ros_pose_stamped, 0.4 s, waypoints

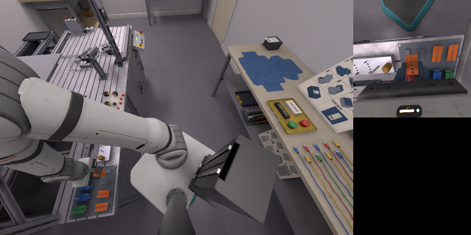R 307 289 82, 0 0 -100, -68 73 0, 31. Base. Camera -40 96 734, 28 -40 -87, -82 -57 0
pose: {position: {x: 0.3070, y: 0.2885, z: 0.0823}, orientation: {x: -0.365, y: 0.931, z: 0.002, w: 0.001}}
gripper: {position: 0.0309}
base: {forward: 0.0000, left: 0.0000, turn_left: 0.000}

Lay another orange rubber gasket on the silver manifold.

pose: {position: {x: 0.4270, y: 0.1768, z: 0.0923}, orientation: {x: -0.364, y: 0.932, z: -0.001, w: 0.000}}
gripper: {position: 0.0000}
base: {forward: -0.0003, left: 0.0000, turn_left: 0.000}
